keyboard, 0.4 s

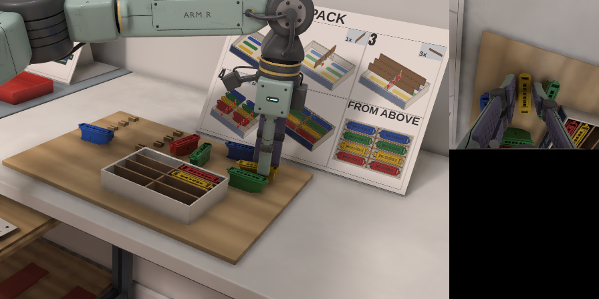R 104 366 737, 0 100 0, -22 0 -98, 25. Camera 1236, 4 43 90, 100 -10 0

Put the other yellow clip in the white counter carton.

> x25
